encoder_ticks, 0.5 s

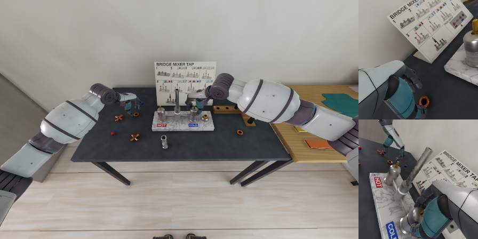R joints 88 48 -73 110 57 -57 24, 714 -89 897, 2 1 -100, 77 63 2, 39, tips 21 27 153, 33 87 155, 9 87 154. L joints 58 49 -35 99 50 -62 10, 773 303 835, 3 -1 -100, -94 35 -3, 46, tips 21 -24 153, 34 -91 155, 9 -91 154. Torso joints 459. Base. Head 0 50. Camera 204 0 1412, 64 0 -77, 0 -100 0
3048,2591,1215,3301,2693,1399,2323,39,21,27,153,33,87,155,9,87,154,2709,2602,1651,3175,2621,1346,2166,46,21,-24,153,34,-91,155,9,-91,154,459,0,0,2048,2049,2616

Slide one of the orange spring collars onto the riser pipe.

3042,2589,1214,3297,2688,1404,2321,24,22,35,152,33,83,154,9,83,153,2693,2594,1646,3158,2610,1370,2158,46,21,-24,153,34,-91,155,9,-91,154,459,0,0,2048,2049,2616
